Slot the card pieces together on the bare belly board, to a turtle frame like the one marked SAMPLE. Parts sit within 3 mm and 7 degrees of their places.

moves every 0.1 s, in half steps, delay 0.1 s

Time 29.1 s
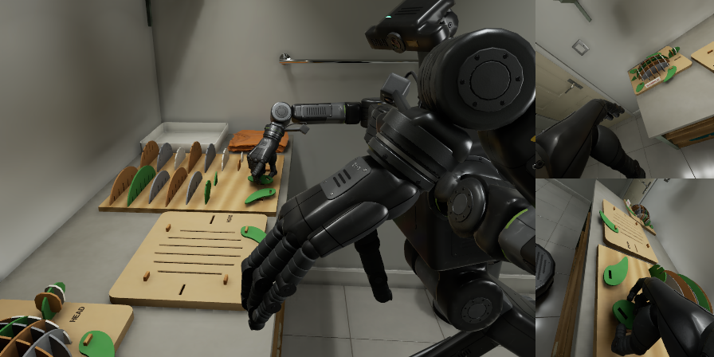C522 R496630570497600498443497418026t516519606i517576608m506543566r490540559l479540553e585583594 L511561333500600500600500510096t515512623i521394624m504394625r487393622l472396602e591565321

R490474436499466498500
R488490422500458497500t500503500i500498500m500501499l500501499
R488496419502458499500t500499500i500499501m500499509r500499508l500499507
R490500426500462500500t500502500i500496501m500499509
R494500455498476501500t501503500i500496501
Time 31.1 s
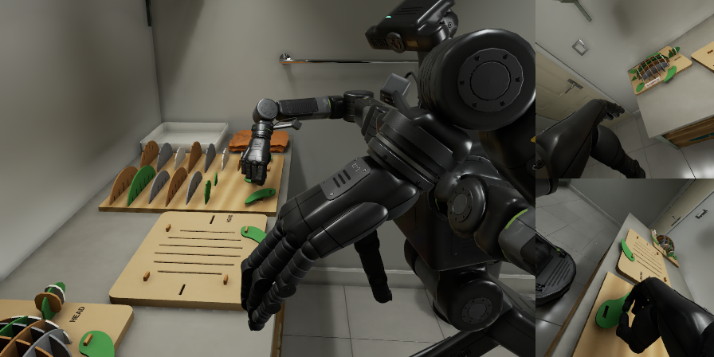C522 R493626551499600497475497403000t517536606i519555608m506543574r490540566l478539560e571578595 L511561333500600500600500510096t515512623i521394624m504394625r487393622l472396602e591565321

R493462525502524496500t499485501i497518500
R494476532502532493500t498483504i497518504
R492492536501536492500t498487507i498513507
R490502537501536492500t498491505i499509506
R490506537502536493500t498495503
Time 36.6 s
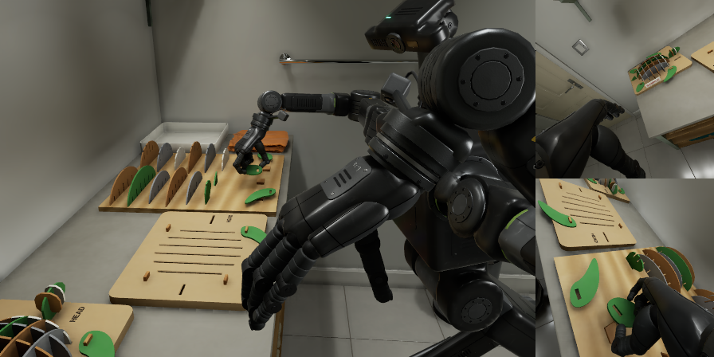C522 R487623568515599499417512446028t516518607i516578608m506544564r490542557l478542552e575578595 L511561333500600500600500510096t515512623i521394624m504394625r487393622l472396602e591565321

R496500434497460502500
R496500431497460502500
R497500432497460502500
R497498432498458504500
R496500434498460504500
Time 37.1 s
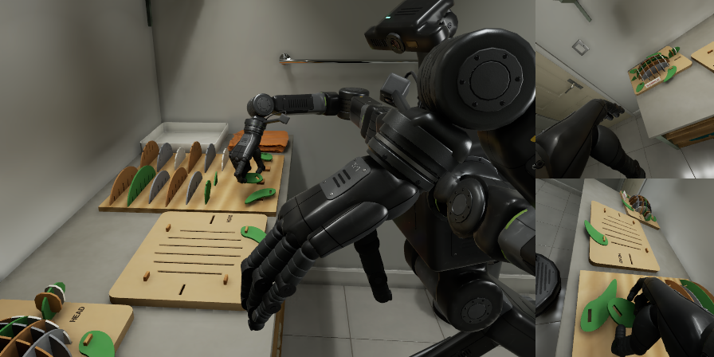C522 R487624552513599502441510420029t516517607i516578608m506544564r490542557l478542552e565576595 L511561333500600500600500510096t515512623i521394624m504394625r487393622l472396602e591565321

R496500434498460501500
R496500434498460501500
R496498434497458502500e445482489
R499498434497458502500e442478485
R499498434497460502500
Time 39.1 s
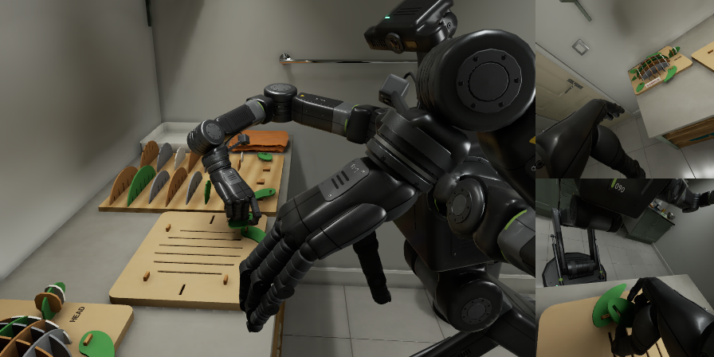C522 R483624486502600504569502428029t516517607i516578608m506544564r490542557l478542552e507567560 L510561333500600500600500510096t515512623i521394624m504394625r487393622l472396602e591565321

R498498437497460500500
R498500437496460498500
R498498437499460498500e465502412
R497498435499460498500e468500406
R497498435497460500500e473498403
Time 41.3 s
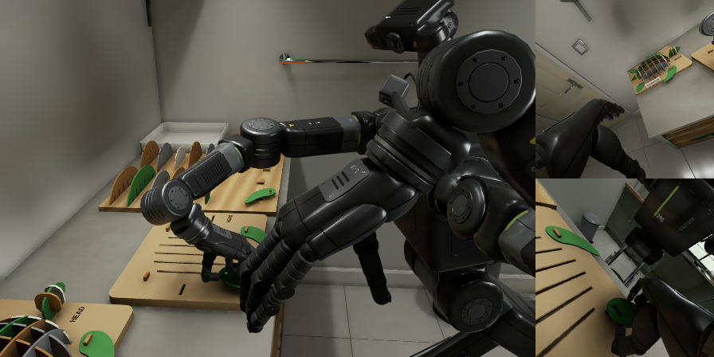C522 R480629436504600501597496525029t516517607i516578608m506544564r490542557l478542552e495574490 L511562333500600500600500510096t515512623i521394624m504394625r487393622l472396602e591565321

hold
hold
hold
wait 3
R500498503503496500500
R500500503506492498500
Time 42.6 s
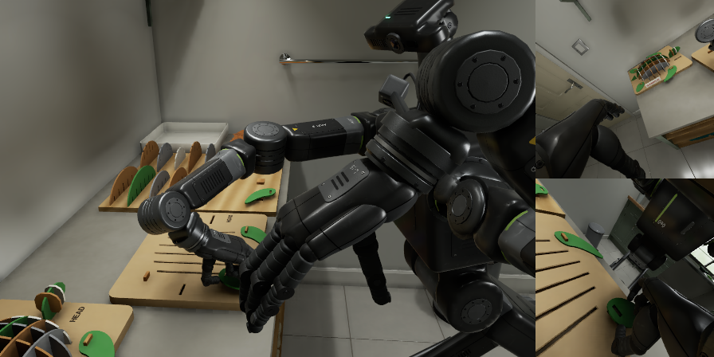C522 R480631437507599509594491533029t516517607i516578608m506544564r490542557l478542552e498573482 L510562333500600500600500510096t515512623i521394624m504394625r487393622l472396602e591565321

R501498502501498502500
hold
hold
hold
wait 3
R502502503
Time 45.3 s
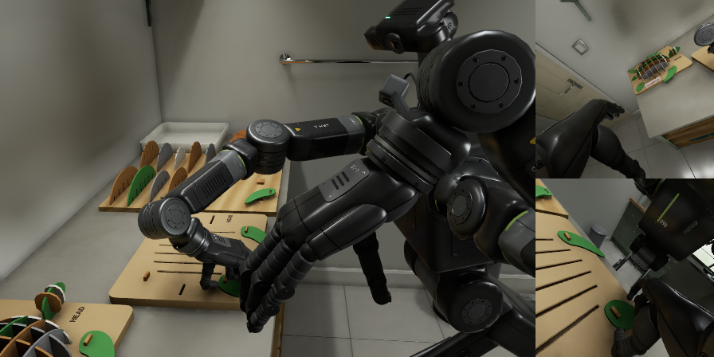C522 R480631437506599509594491533037t515511612i515583614m506544565r490542558l478541553e498573482 L510562333500600500600500510096t515512623i521394624m504394625r487393622l472396602e591565321

R509448560498526501500m500500506r500500502l500500503e471466599
R514470579498536501500r500500502l500500502
R515484588498540501500
R516496590500544500500r500500502
R517498587500542500500m500500501r500500502l501500501
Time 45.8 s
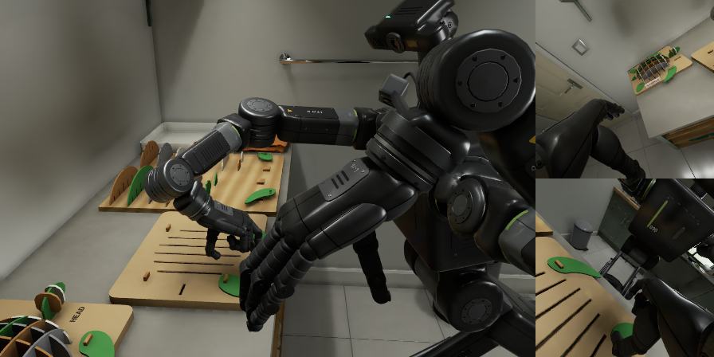C522 R482622451507600507599492512040t515509617i515585618m506543574r490541563l478540558e493565505 L510562333500600500600500510096t515512623i521394624m504394625r487393622l472396602e591565321

R517498587500542500500
R517496587498542501500r500500502
R516496590498542501500l500499501
R516498590498542501500r500499501e538494616
R515498588501542502500e545492608
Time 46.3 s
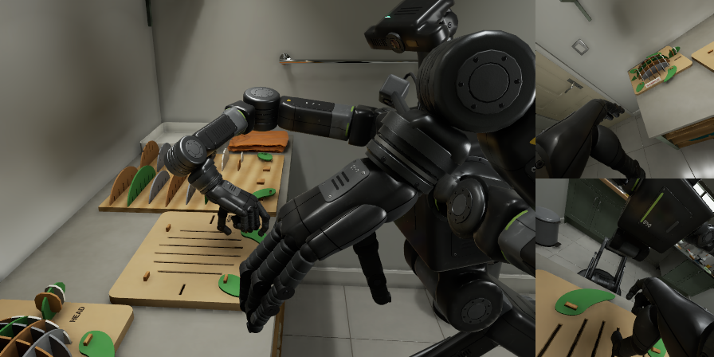C522 R486621474507600504596494473040t515508617i515585618m506543574r490541566l479539559e498565542 L510562333500600500600500510096t515512623i521394624m504394625r487393622l472396602e591565321

R515498588501542502500e553494605
R515498588498542501500e560498602
R515498588498542501500
R518498589498542501500
R518498589501540502500
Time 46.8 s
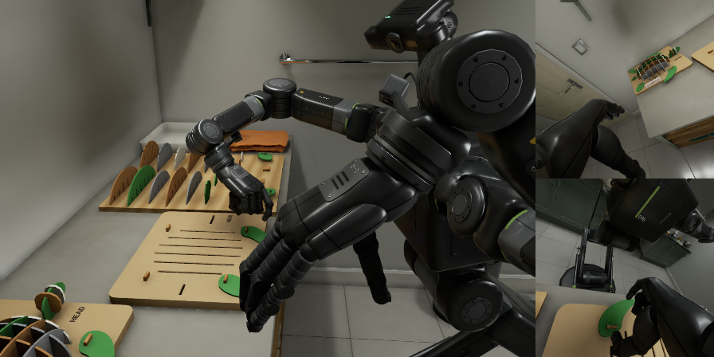C522 R489621493507600501583495444040t515508617i515585618m506543574r490540566l478539560e509564563 L510561333500600500600500510096t515512623i521394624m504394625r487393622l472396602e591565321

R515498588501540502500
R515498588500540503500
R515498588498542501500e590512565
R517498587498542501500e595512559
R517498587500540500500
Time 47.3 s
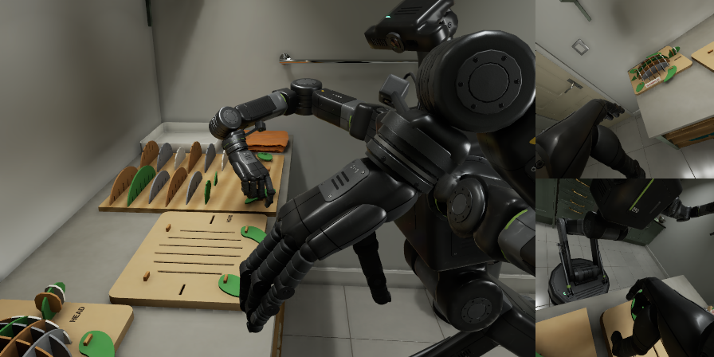C522 R493621515505600499558496418040t515508617i515585618m506543574r490540566l478539560e530567583 L510562333500600500600500510096t515512623i521394624m504394625r487393622l472396602e591565321

R517498587501542502500
R517498587501542502500
R514498587500542503500
R514498587500540503500
R514504584501540502500
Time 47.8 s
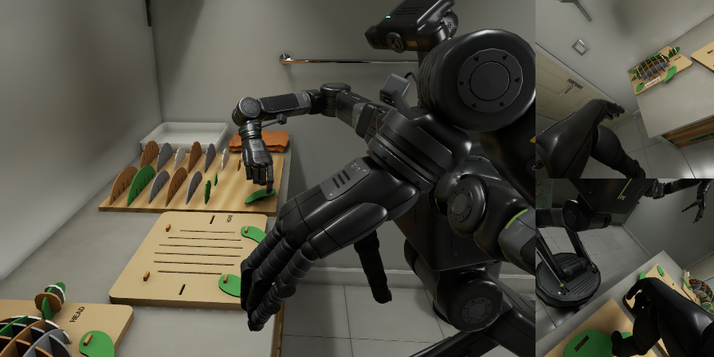C522 R496621538502600496522496403040t515508617i515585618m506543574r490540566l478539560e558574594 L511561333500600500600500510096t515512623i521394624m504394625r487393622l472396602e591565321

R513518568500532500500
R508532548500522500500
R503528525500512500500
hold
hold
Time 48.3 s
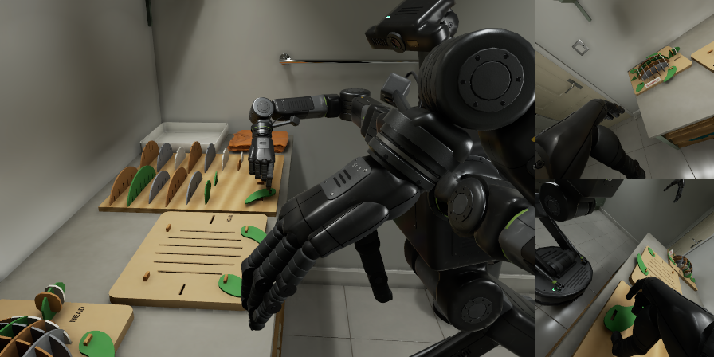C522 R499626551501600496501496400040t515508617i515585618m506543574r490540566l478539560e568577595 L511561333500600500600500510096t515512623i521394624m504394625r487393622l472396602e591565321

R500500500
hold
hold
R500498500
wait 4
R499500498
R498500497
hold
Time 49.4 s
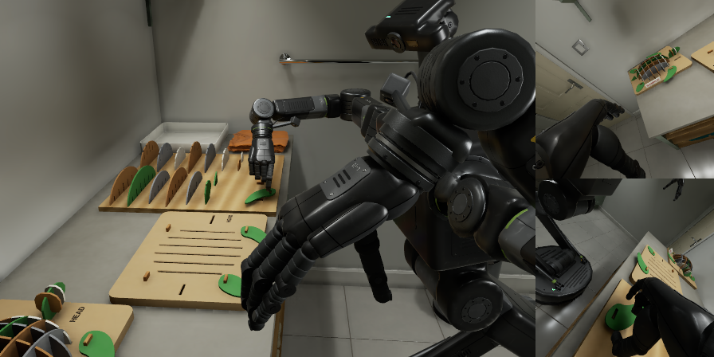C522 R499626551501600496501496400040t515508617i515585618m506543574r490540566l478539560e568577595 L511561333500600500600500510096t515512623i521394624m504394625r487393622l472396602e591565321

hold
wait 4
R498512501501500502500
R498526501
R498532501503498500500
R498528501
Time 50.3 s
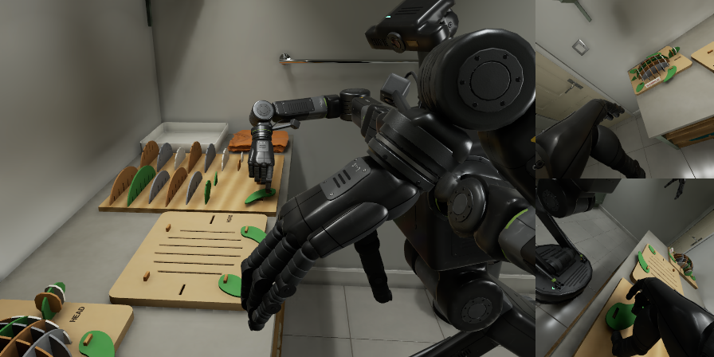C522 R498629551500600496501496400040t515508617i515585618m506543574r490540566l478539560e568577595 L511561333500600500600500510096t515512623i521394624m504394625r487393622l472396602e591565321

R500522500
R500516500
hold
hold
R500506500
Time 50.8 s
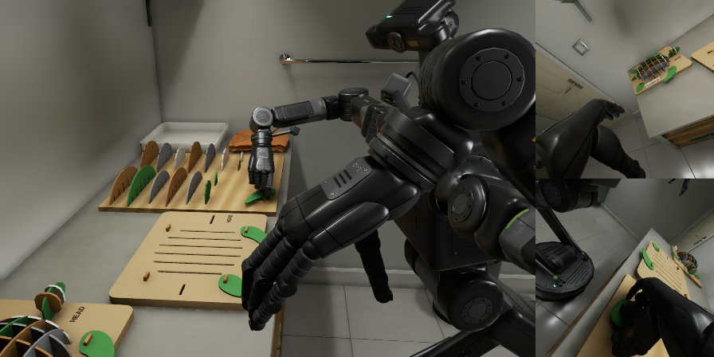C522 R498633551500600498502498400041t515508617i515585618m506543574r490540566l478539560e567576595 L511561333500600500600500510096t515512623i521394624m504394625r487393622l472396602e591565321

hold
Rt499500501
R500506500t500505493i501495493
R500508500
Rt500505493i500496493
Rt501504495i501496495
Rt500501502i500498501m500500499
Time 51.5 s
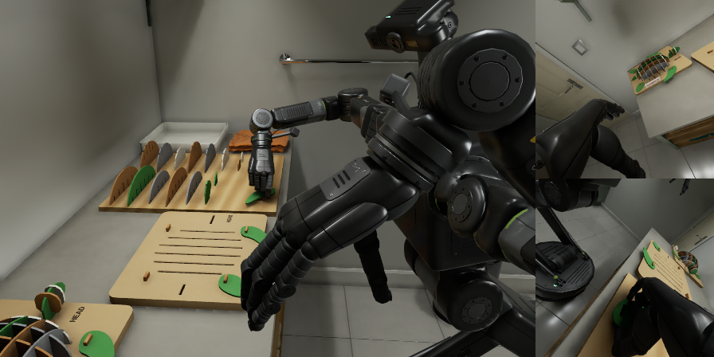C522 R498634551500600498502498400033t515513610i516580611m506543574r490540566l478539560e567577595 L511561333500600500600500510096t515512623i521394624m504394625r487393622l472396602e591565321

Rt500503502i500496501m500500497r500500497l501501498
Ri500496502
Rt500504499i500496499m500500497r500500497l501501497
Rm500500497r500500497
Rm500500497l500500498
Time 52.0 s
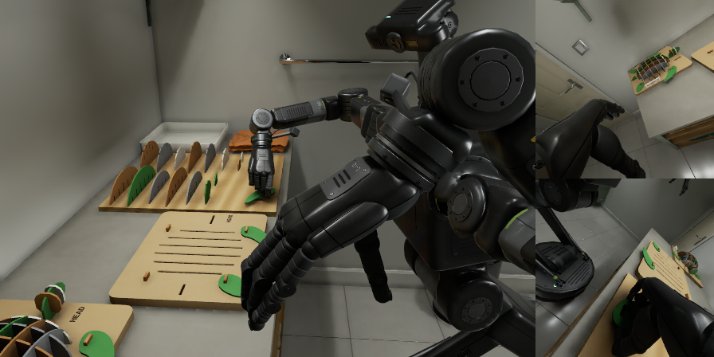C522 R498634551500600497502497400032t515514611i515579611m506543571r490540563l479540557e567577595 L511561333500600500600500510096t515512623i521394624m504394625r487393622l472396602e591565321

Rm500500497r500500497l500500498
Rm500500497l500500498
R499486498
R495462496m500500497r500501498l500501498
R477452482
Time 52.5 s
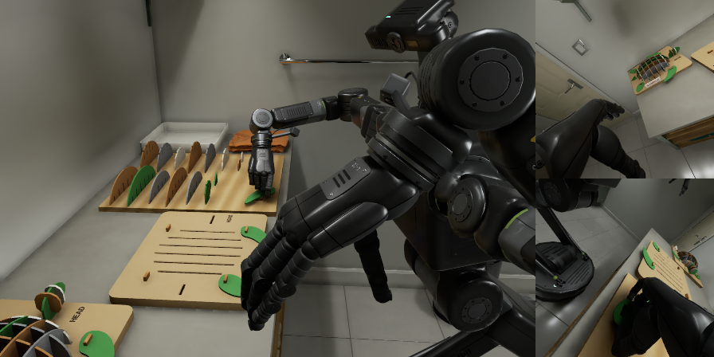C522 R498634551500600497502497400032t515514610i515579611m506543567r490540560l478540554e567577595 L511561333500600500600500510096t515512623i521394624m504394625r487393622l472396602e591565321

R448464456
R423480435
R410492425m500501500r500501499l500500499e392470478
R407496424
R407494424
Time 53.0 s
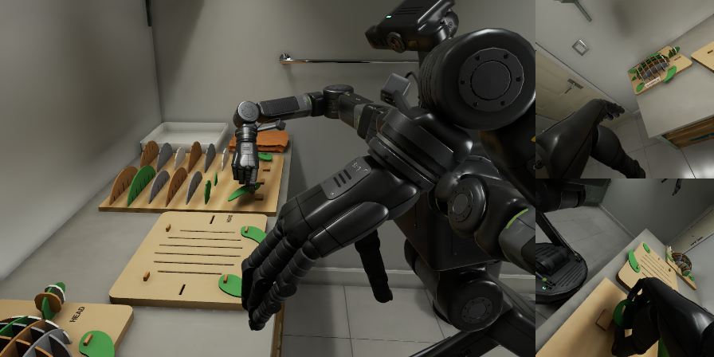C522 R483626538501600497502497400032t515514610i515579611m506544565r490541558l478541552e546571591 L511561333500600500600500510096t515512623i521394624m504394625r487393622l472396602e591565321

R410496425
R409496423500500503500e400484445
R407496424e404482437
R408496426e409486430
R410496425e410494422
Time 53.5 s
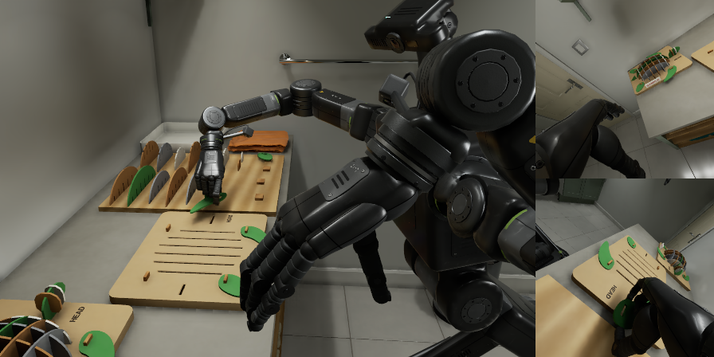C522 R462626521501600498502498400032t515514610i515579611m506544565r490542557l478541552e526567580 L511562333500600500600500510096t515512623i521394624m504394625r487393622l472396602e591565321

R410498425e416502416
R411496426e420504408
R412496428e427508400
R429508441e439518411
R450526460e461522434
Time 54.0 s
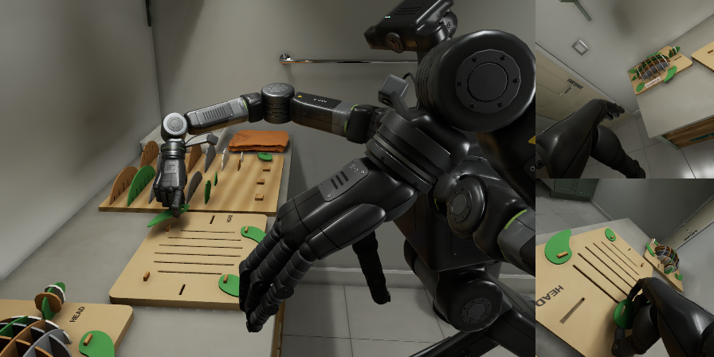C522 R440625502501600497502497400032t515514610i515579611m506544565r490542557l478541552e505567558 L510562333500600500600500510096t515512623i521394624m504394625r487393622l472396602e591565321

R477532482
R492516496
R500502503
hold
R501498502t499504499i501496499r500501500
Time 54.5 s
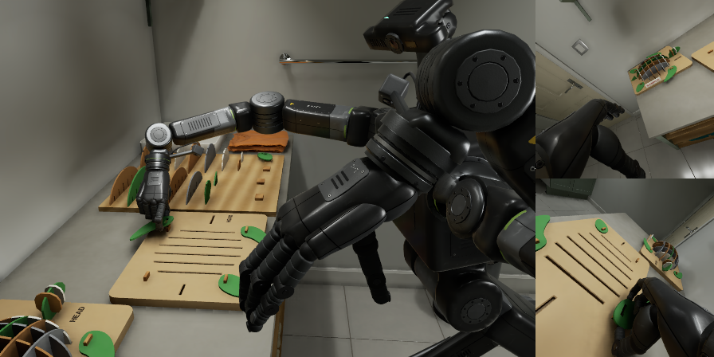C522 R433630496500600497502497400032t515514610i515579611m506544565r490542557l478541552e500571548 L511561333500600500600500510096t515512623i521394624m504394625r487393622l472396602e591565321

hold
hold
R502498503
R504498505
hold
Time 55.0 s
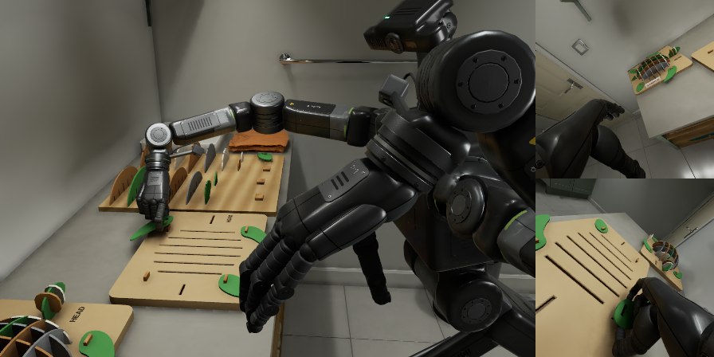C522 R433630496500600497502497400032t515514610i516579611m506544565r490543557l478541552e500571548 L510562333500600500600500510096t515512623i521394624m504394625r487393622l472396602e591565321

hold
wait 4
R504500502500502503500
R504504502500504507500
R505506504500504510500
R505504504500504510500
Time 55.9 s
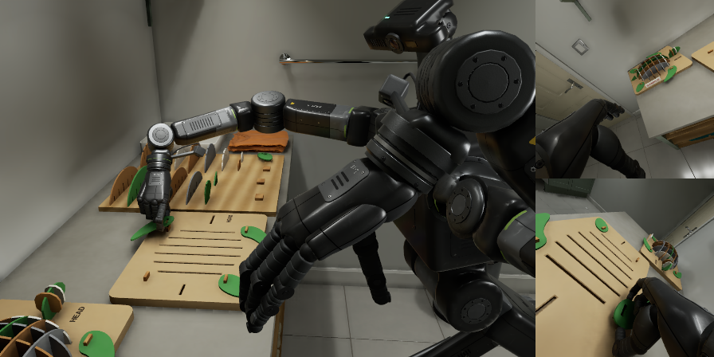C522 R433631496497600498500498400032t515514610i516579611m506544565r490543557l478541552e501571551 L510562333500600500600500510096t515512623i521394624m504394625r487393622l472396602e591565321

R504502502
hold
hold
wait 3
R501502502501500502500
R501506502
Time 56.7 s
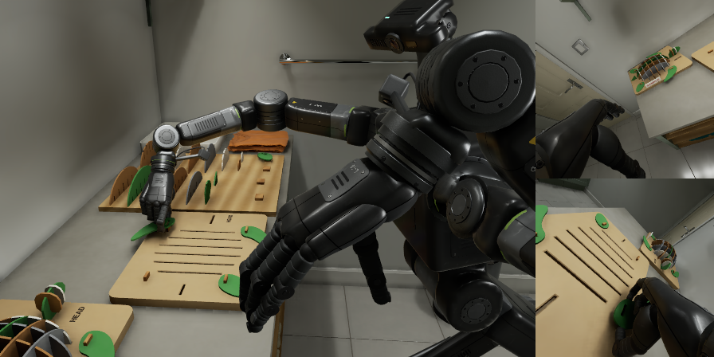C522 R433632496494600498499498400032t515514610i516579611m506544565r490543557l478541552e502571553 L510562333500600500600500510096t515512623i521394624m504394625r487393622l472396602e591565321

R502510503
R502510503
R501508502t501504500
hold
R501500502
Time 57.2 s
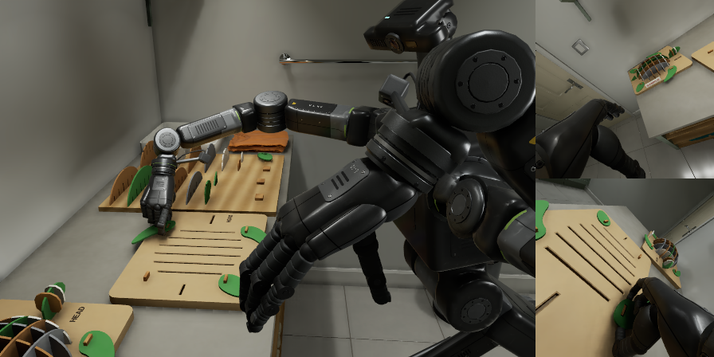C522 R433634497493600498499498400032t515514610i516579611m506544565r490543557l478541552e502572553 L510562333500600500600500510096t515512623i521394624m504394625r487393622l472396602e591565321

hold
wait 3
Rt500502500i500498500
Rt500499500i500499500
R501498502t500499502i500501502
R501496502t499499502i500502503
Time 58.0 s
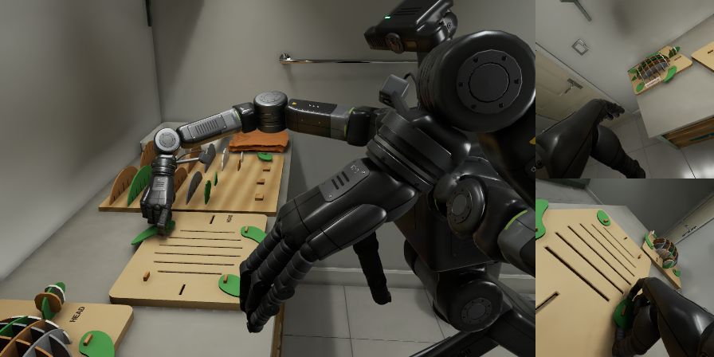C522 R433634496493600499499498400033t515513610i516579611m506544565r490543557l478541552e502572553 L511562333500600500600500510096t515512623i521394624m504394625r487393622l472396602e591565321

R501494502t499498505i500503505
R502490503t500497506i500503506
R502470503t499497506i500504506
R502444506t500497504i500504504
R507414517500504500500m500500502r500500502l500500502e515456517
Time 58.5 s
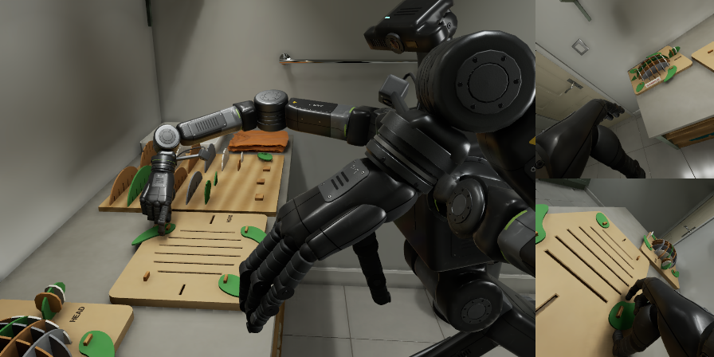C522 R433630497493600499499498400039t514510617i516584619m506544565r490543557l478541552e502571553 L510562333500600500600500510096t515512623i521394624m504394625r487393622l472396602e591565321

R515406531500508500500t501499500m500499505r500500503e522448526
R515430527i499500499m500500506r500498506l501498505
Rm500500506
R502496503t500499500m500500505r500500503l500500503
Ri500501500r500500502l500500502
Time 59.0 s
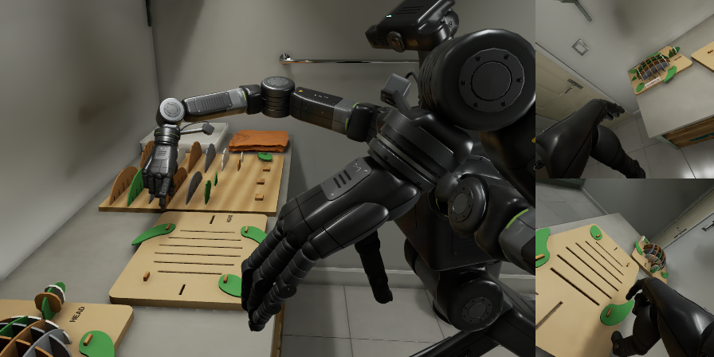C522 R435615501493600499496499400041t515509618i515585619m506544572r490541563l478539557e506562557 L511562333500600500600500510096t515512623i521394624m504394625r487393622l472396602e591565321

Rr500500502
R512490523500506500500t500501499i500499500r500499502l501499502
R529478563500516500500t501505500i501495500m500500499r500499500l501500500
R545476598499524498500t500501499i500499500m500500501r500499501l500500501
R551486614497528500500t500503500i500497500m500500499r500500499l500500499e582496588
